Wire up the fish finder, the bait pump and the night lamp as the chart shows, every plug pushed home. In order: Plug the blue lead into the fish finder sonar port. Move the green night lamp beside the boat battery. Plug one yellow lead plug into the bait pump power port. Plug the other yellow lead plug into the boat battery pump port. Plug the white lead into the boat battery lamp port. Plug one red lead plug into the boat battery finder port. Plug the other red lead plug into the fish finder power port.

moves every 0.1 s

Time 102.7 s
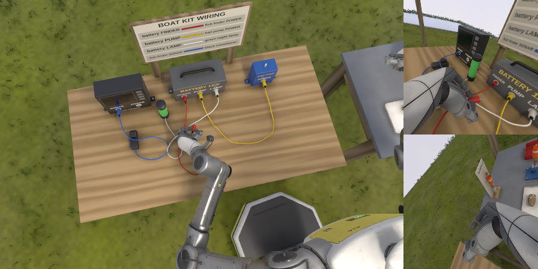C575 R667738385431540560571550549017t516528622i517574624m507547580r489543572e702781301 L490795333525570567596488476002t517464621i519440623m507451568r489453560e492779208

L445499495498482499500t502472487e496496508
L445500498498483499500t502472487e495495514
L444499501497484499500t502472487e493493519
L444499505496485499500t502472487e492490525
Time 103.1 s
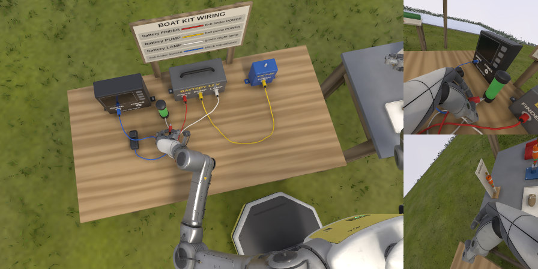C575 R667738385431540560572550549017t516528622i517574624m507547580r489543571e702781301 L463795332508572569599485503002t517464621i519440623m507451568r489453560e489777212

L445499510496486498500t502472487e491487532
L447500516495488498500t502472487
L452503523495490498500t502472487
L460507532497492499500t502472487
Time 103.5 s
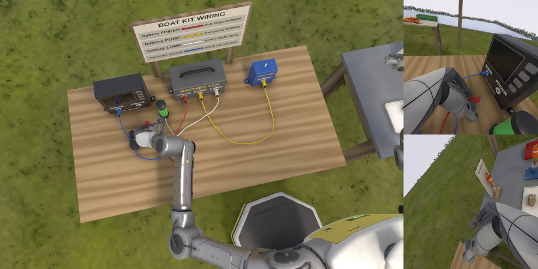C575 R667738385431540560572550549017t516528622i517574624m507547580r489543572e702781301 L440796338500576565596483521002t517464621i519440623m507451568r489453560e486771227

L472509534498494500500t502472487
L485509530t502472487e506488540
L494506521t502472487
L499502509t502472487
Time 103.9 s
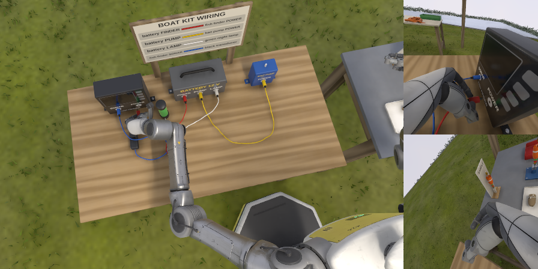C575 R667738386431540560572550549017t516528622i517574624m507547580r489543572e702781301 L431800350497578563595483526002t517464621i519440623m507451568r489453560e488766242

Lt502472487
Lt502474489i506524483
Lt501480492i504520487m500500499r500499499
Lt500485495i503515492m500499498
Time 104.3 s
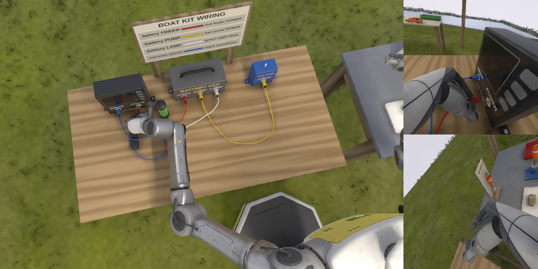C575 R667738385431540560572550549017t516528622i517574624m507547580r489543571e702781301 L431800351496578563595483527002t517464621i519440623m507451568r489453560e488766243

L501499500t500488496i503512493m500500499
L501499500t500488496i502512493
Lt500488496m500501501r500501501
L501499499t500488496
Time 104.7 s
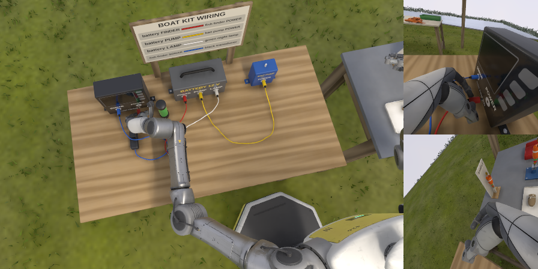C575 R667738385431540560572550549017t516528622i517574624m507547580r489543572e702781301 L431800352496578563595483527003t517464621i520440623m507451566r489453559e488766243

Lt500488496
Lt500488496
Lt500487496
L501501500t500487496
